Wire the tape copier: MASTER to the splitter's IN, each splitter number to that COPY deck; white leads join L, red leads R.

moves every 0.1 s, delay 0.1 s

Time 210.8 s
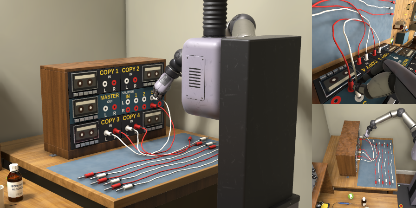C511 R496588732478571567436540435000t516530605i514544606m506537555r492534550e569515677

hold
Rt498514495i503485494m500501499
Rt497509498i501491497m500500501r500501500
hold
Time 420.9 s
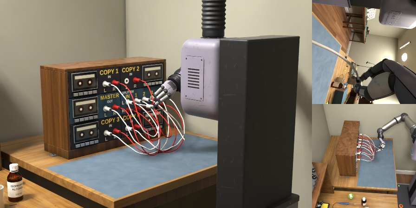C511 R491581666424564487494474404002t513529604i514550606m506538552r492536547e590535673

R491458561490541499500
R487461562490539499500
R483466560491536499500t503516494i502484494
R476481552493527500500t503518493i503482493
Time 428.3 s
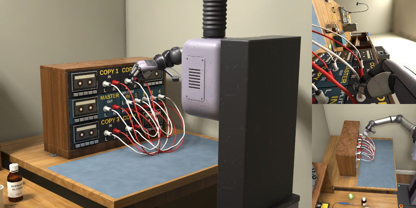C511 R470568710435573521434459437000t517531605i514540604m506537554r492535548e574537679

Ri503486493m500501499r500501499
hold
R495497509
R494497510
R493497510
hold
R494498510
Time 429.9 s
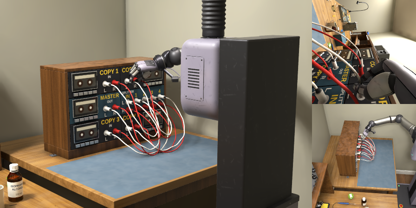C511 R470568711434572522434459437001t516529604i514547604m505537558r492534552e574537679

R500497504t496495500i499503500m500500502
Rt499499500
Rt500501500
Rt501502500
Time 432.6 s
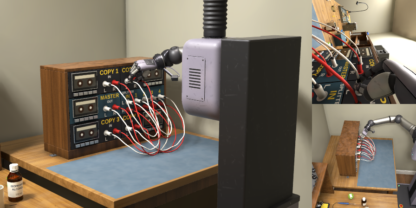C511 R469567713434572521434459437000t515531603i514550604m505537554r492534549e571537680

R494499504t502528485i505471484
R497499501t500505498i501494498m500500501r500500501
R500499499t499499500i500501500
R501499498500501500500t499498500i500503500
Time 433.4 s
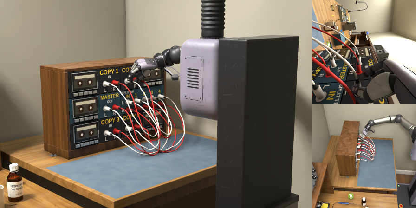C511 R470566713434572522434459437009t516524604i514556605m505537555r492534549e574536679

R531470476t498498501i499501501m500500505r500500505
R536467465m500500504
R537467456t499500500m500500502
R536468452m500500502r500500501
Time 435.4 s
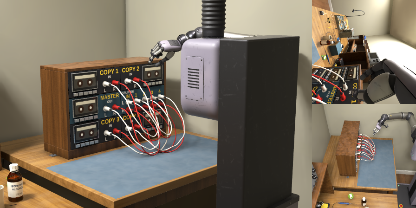C511 R492547689434572522434459437014t513521604i513558606m505536562r492534555e601534666

hold
hold
hold
hold
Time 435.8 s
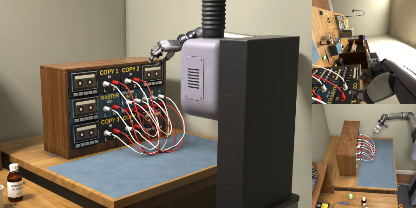C511 R492547689434572522434459437014t513521604i513558606m505536562r492534555e601534666

done
